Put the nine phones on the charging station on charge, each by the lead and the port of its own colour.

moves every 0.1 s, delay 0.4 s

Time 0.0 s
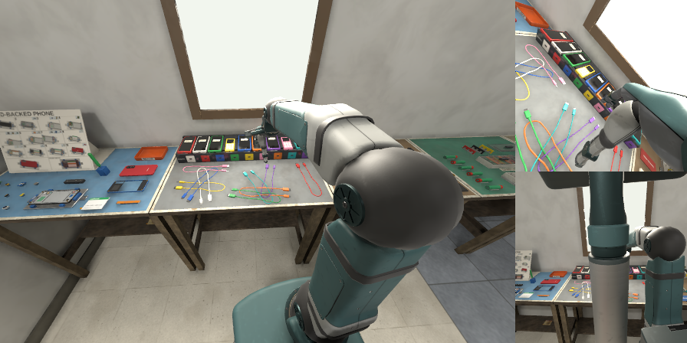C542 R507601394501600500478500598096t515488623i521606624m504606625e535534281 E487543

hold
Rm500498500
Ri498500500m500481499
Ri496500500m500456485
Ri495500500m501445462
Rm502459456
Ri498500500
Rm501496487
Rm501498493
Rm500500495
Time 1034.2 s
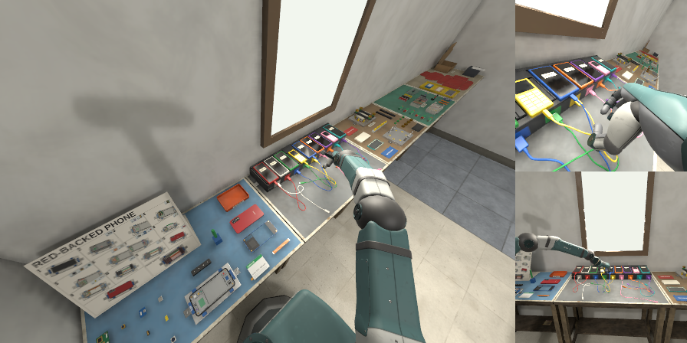C550 R597676413474594522563499577012t517528607i518566608m506544574e573595297 E552550

hold
hold
hold
hold
hold
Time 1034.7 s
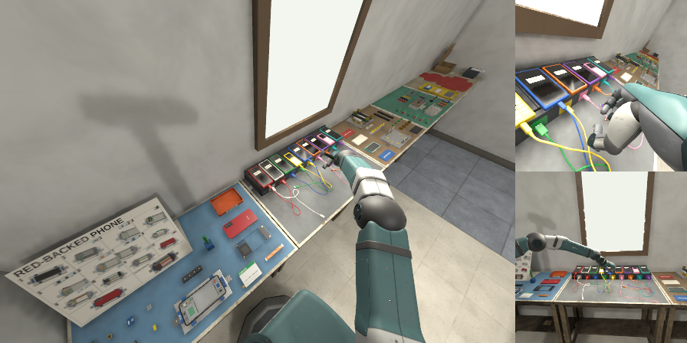C550 R598676413475594522563499577012t517528607i518566608m506544574e574595298 E552550

R499500494504505504500t500499500i500501500
R498501489508511508500
R498500485510513510500
R498501485511513510500
R498502485511512510500
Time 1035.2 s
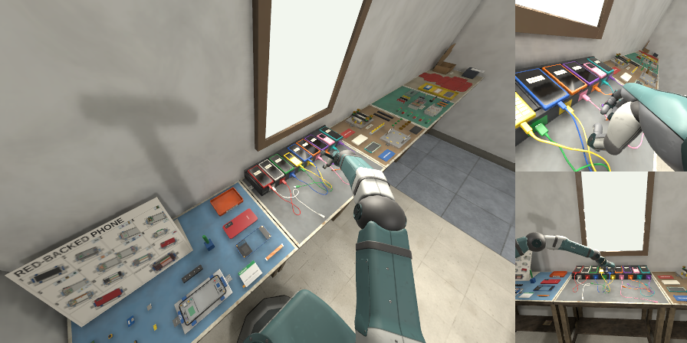C550 R597676412473593525565499576012t517528607i518566608m506544574e573594297 E552550

R497502485512511510500
R497502484513510510500
R497502484514509509500
R497502484515508509500
R496502484514508509500
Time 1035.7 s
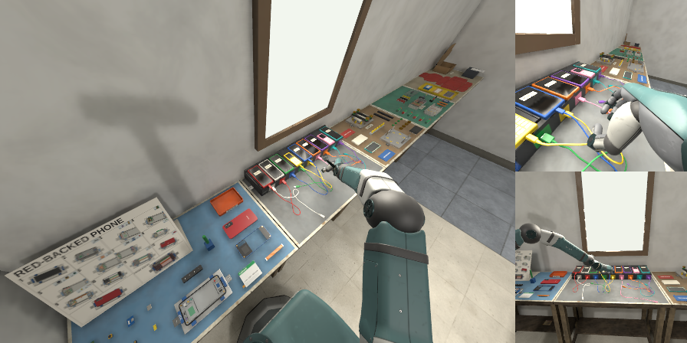C550 R595676405465578552582498558013t517527607i518567608m506544574e573583293 E552550

R496502484506507511500
R497502485497506512500
R497501486491506512500
R497501487488506513500
R497500487487507513500
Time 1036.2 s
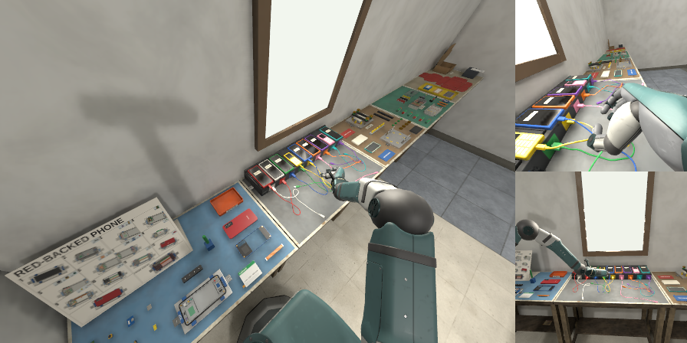C550 R594677398463561570589501546013t517527607i518567608m506544574e573579292 E552550

R497501486486507512500
R498500486486508512500
R498501486487508512500
R498500487487508511500
R497501486486509510500
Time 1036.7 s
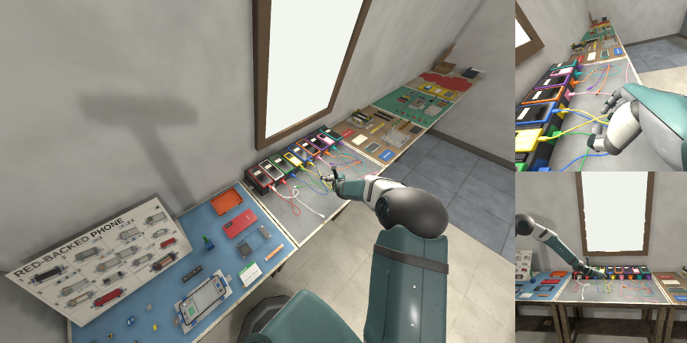C550 R592677391457565563590529532013t517527607i518567608m506544574e572573288 E552550

R497500486486509510500
R497501486486509509500
R496501487486510509500
R496502487486510508500
R496502486485510508500
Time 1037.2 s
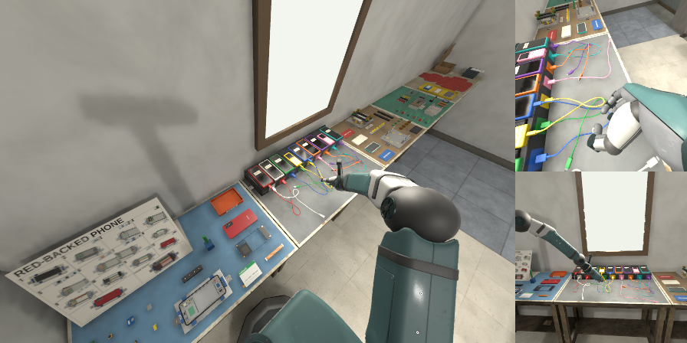C550 R590678382453570553584553504013t517527607i518567608m506544574e571569286 E552550

R496503486485510507500
R496502486485510507500
R495503486485510506500
R495503486485511505500
R495503486485511505500
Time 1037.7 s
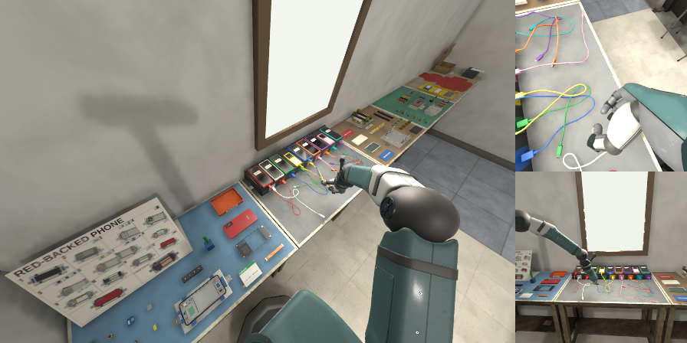C550 R588679375451576543574562474013t517527607i518567608m506544574e571570287 E552550

R495502487484510504500
R495503486484510503500
R495503486484511503500
R495503486484511502500
R495502487484510501500
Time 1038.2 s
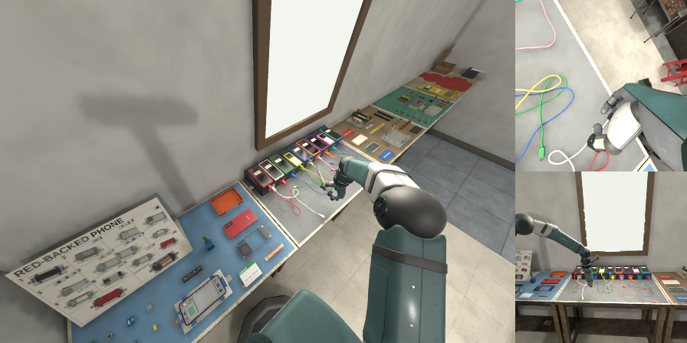C550 R585681367452582531560557444013t517527607i518567608m506544574e571575290 E552550

R496503487484510501500
R496503486483510500500
R496503486483509500500
R495503486483509499500
R495503486483509498500
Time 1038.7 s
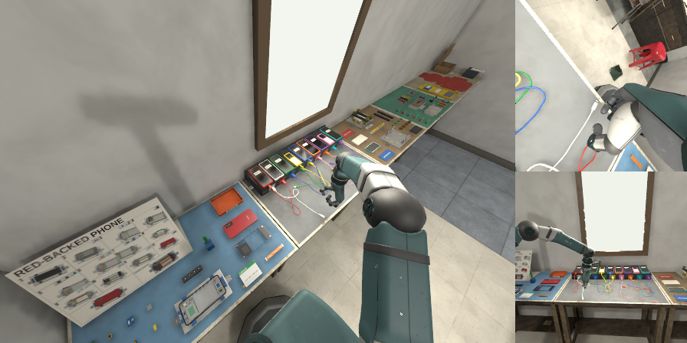C550 R583682360454587518547541422013t517527607i518567608m506544574e571583294 E552550

R495503486483509497500
R496503487483508497500
R496503489487508495500
R497504493491509493500
R500505507496509491500
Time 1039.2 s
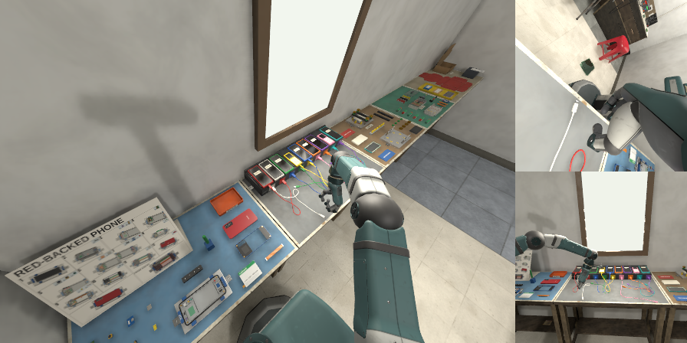C550 R580684352458591498533513407013t517527607i518567608m506544574e571596298 E552550

R503508519500509491500
R502513513502510489500
R499517499503512488500
R497517490503514487500
R497517489502513488500
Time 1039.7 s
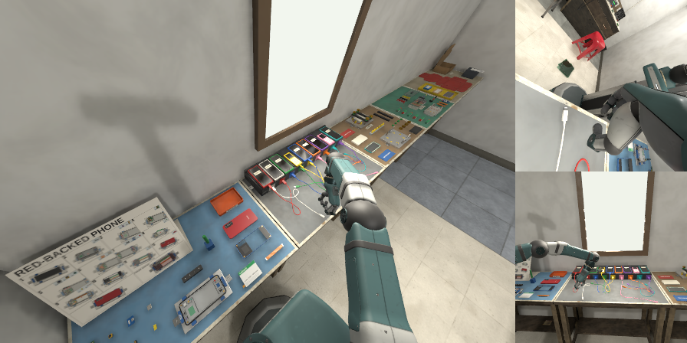C550 R580686353468595491518497402013t517527607i518567608m506544574e570611301 E552550

R498511494501509492500
hold
hold
hold
R505510499
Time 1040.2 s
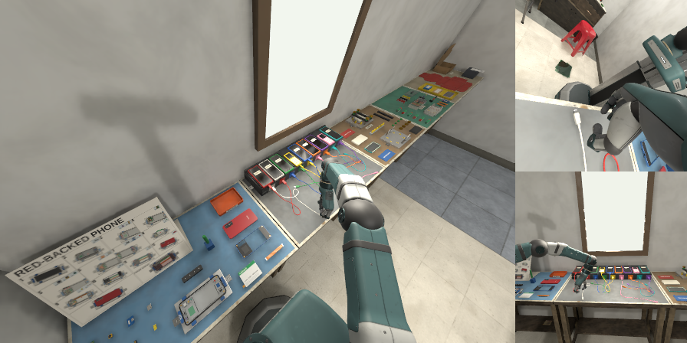C550 R580695350487599499497499400013t517527607i518567608m506544574e568604301 E552550

R510520499500502500500
R511523499
R508520499501501500500
R504516499501501500500
R502513499
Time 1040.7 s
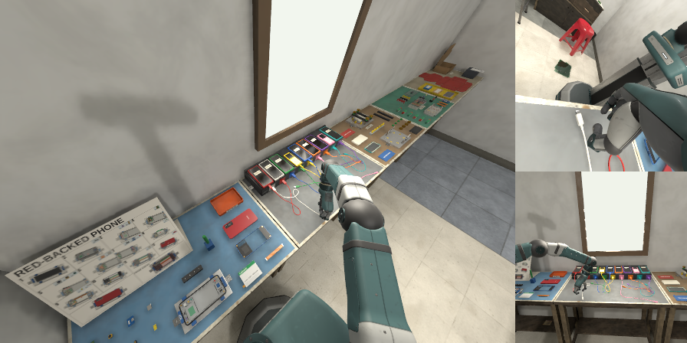C550 R582699350488599499495499400013t517527607i518567608m506544574e569608301 E552550

R501510500
R500507500
R500504500
hold
hold
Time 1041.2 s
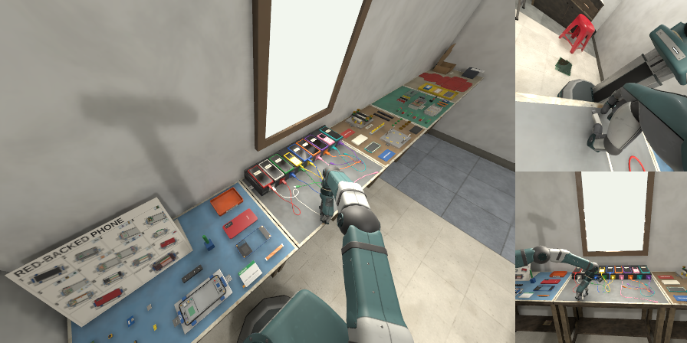C550 R584707350488599500493499400013t517527607i518567608m506544574e571615301 E552550

Rt500505500i500496501
R500502500
R500503500i500496501
R500504501i500495501
hold
Rt500501500i500496501
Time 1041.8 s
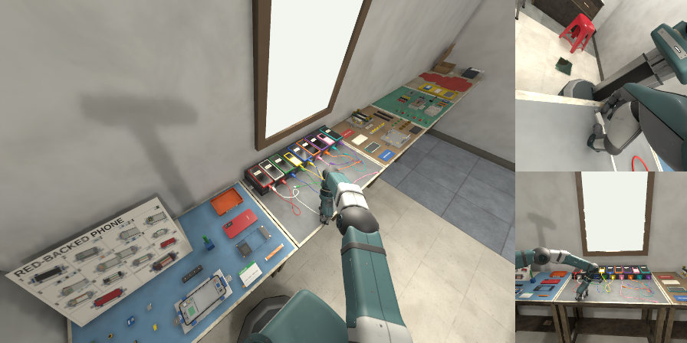C550 R584708350488599500493499400011t517529607i518565607m506544574e571616301 E552550

Rt500502500i500495501
R500505501t501500500
Rt500500499i500499500
R501504501t501504497i501496498m500500497
R501504501t501508496i501493497
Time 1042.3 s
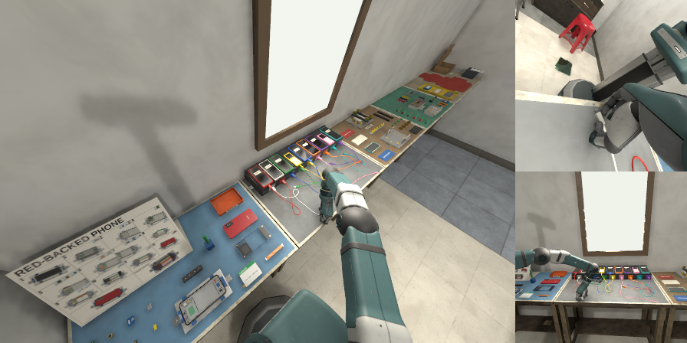C550 R584708350488599500493499400006t517532607i518562607m507544574e571616301 E552550

Ri501492497m500500497
Rt501507498i501492498m500500497
R500504500t501507497m500500497
Rm500500497
Rt501508497i502492497m500500497
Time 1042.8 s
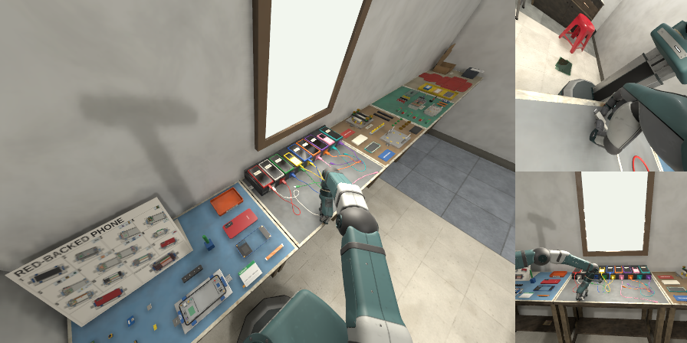C550 R584708350488599500493499400002t518535605i518559606m507544572e571616301 E552550

Rm500500497
R500500501t501510496i502490496m500500497
R502496501500498502500t501512494i501488495m500500497
R503491502500497503500i501488494m500500497
R503486501500496504500t502514493i503487493m500501498
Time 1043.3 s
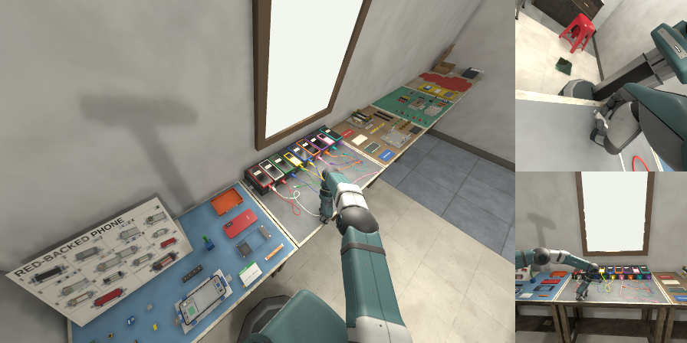C550 R584708350488599500493499400001t518535605i519559606m507544567e571616301 E552550

R502484500500495505500t501510495i502490495m500501498
R502488495499491509500t501506497i501494497
R502493491498488512500
R502496489498487514500
R502497490498488514500
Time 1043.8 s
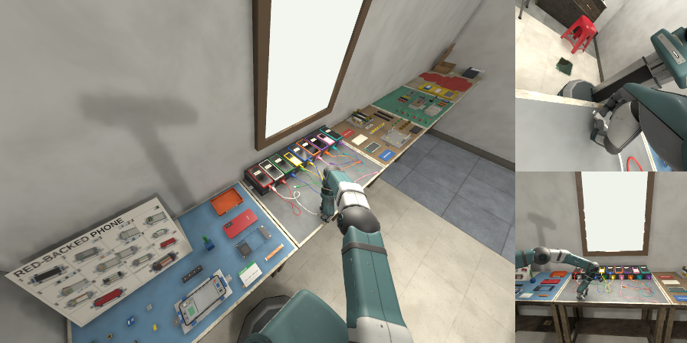C550 R585703350483598499499499400001t517535606i518558608m507545563e572613301 E552550

R504498496501489512500
R506498504505491509500
R507498515506494505500
R507499522506496502500
R506501522508496501500i501493497
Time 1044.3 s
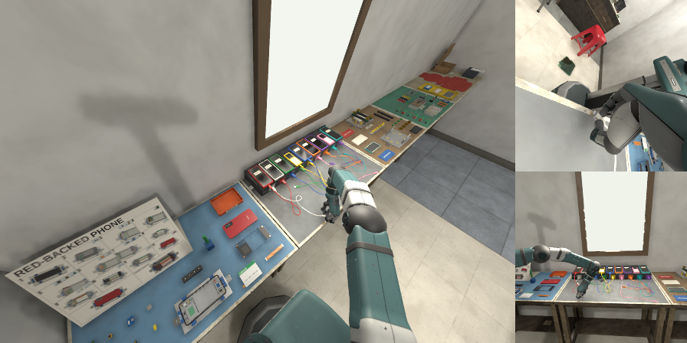C550 R585700346462592492521500402002t518535606i518558608m507545562e574612300 E552550

R505501518512494502500t501508496
R503500512516492502500i502492496
R501499507517491501500t501509495i502491495
R500499505517491501500t501510494i502490494
R500500505517490500500t502512493i502489493
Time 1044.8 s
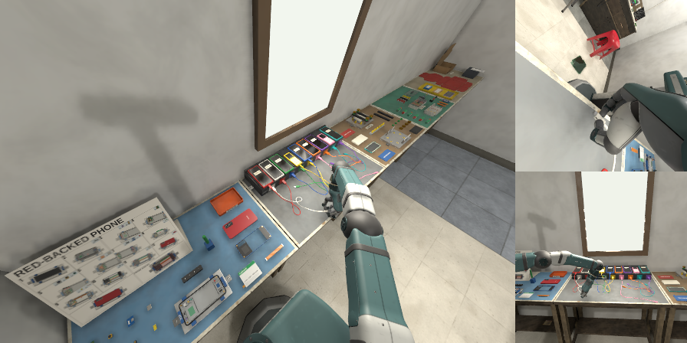C550 R588700354457590499529512405002t518535606i518558608m507545562e575618300 E552550

R499500506517490500500t502513493i502488493
R499500506516490499500t502514492i502487492
R499500506516489498500
R500500506516489498500
R500500505516489497500
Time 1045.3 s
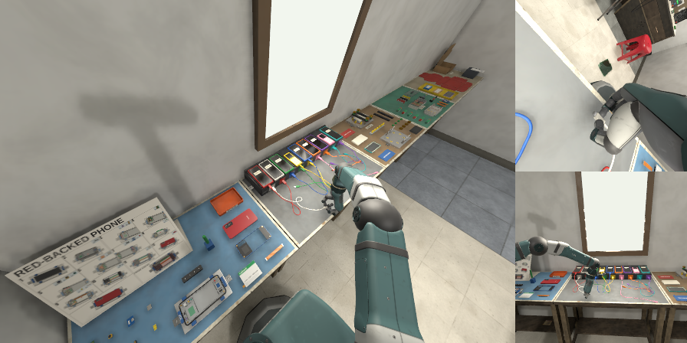C550 R589700359454587518544540419001t518535606i520558608m507545562e575595297 E552550

R500500505516489497500t502513493i503488493
R500500506515489496500t501511494i502490494
R500500506515489495500t501507497i499493496
R499501506515489495500t501506497
R498501505515489494500t502506497i500493496
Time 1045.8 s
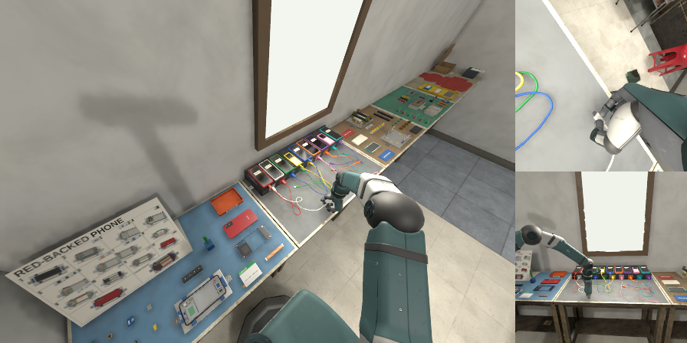C550 R588700363452581534561559447001t518536606i521558608m507545562e574583293 E552550

R497501505515489494500
R497501504514489493500
R496501504514489493500
R496501504514489492500
R496501505514490492500
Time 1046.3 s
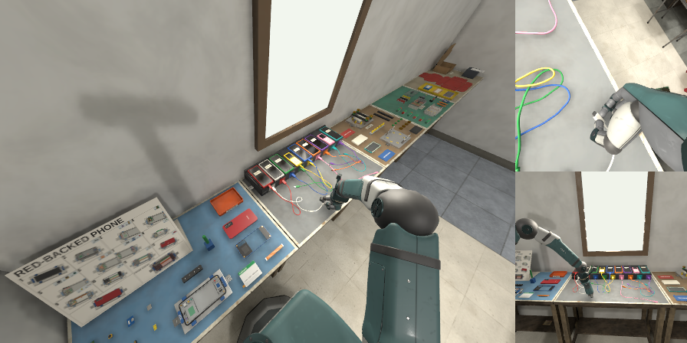C550 R588700366452576544574562474002t518535607i519558608m507545562e573577290 E552550

R496501505514490491500
R495502504513490491500
R495502504513490490500
R495501505513490490500
R495501505514491489500
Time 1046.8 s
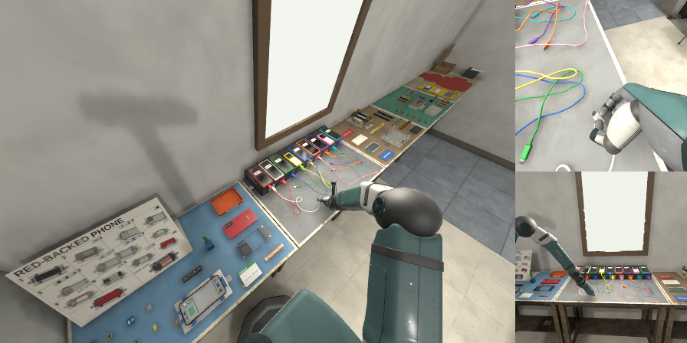C550 R586701369452570553584554505002t518535607i519558608m507545562e572576290 E552550

R495502504514491489500
R495502505513492489500t501507496
R495502505513492489500
R495501505513493488500t501508496i501492496
R493503505513493488500t501507497i501493496
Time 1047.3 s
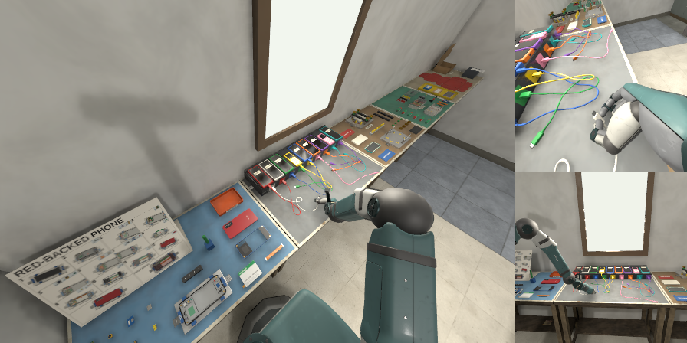C550 R583701372456565561590530533002t518535607i519558608m507545562e571581293 E552550

R490505506512493488500
R487507507505493491500t500508496
R487507506497494494500
R491504503496496497500t500507496i501494497
hold
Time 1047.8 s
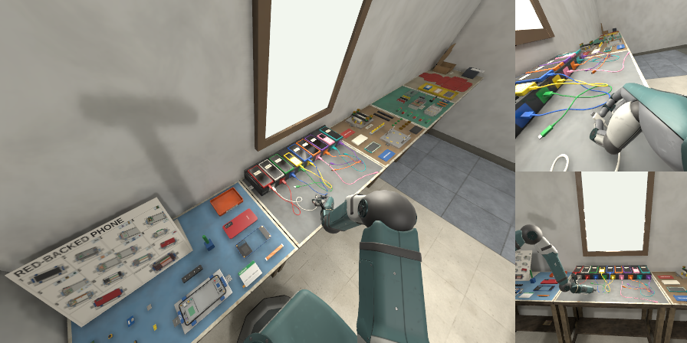C550 R581702375460560569588504548002t519535607i519558608m507545562e571589297 E552550

R499501500
hold
hold
R500502500
R501505500499500500500
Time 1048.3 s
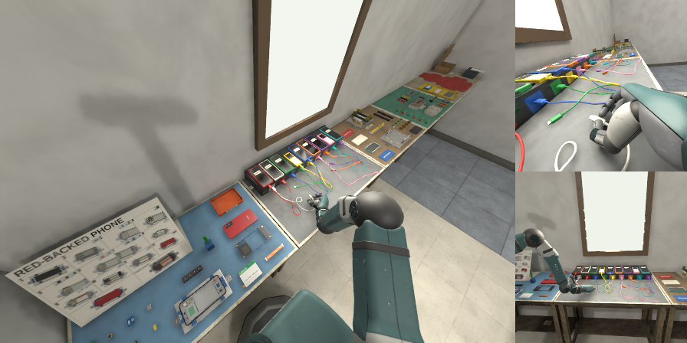C550 R576705377460564565584498554002t518535607i519557607m507545562e569591297 E552550

R501507500
R500506499
R500504499t500508496
Rt500509496i502492496
Rt500510495i502491495
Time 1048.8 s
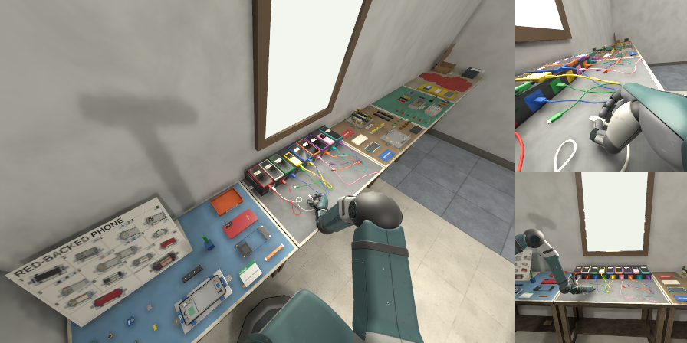C550 R576706377459565565584498554002t519535607i519557608m507545562e569592298 E552550

R500502500t500512494i502489494
R500500500t500513493i501488493
hold
hold
hold
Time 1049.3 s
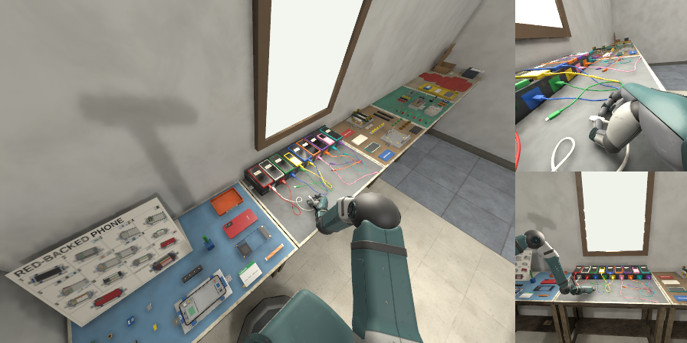C550 R576707377459565565584498554001t519535607i520557608m507545562e569593298 E552550

R500500500
hold
hold
hold
hold
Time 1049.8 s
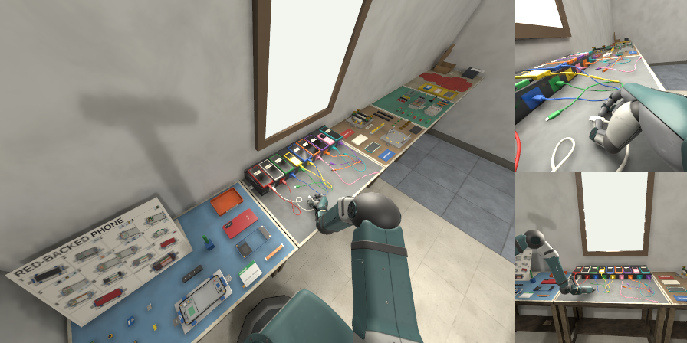C550 R576707377459565565584498554001t519535607i519557608m507545562e569592298 E552550

Rt500506497i500494497
Rt500499500i500501500
Rt500497500i500502500
Rt500496500i500504500
hold
Rt500499500i500503500m500499502
Rm500499503
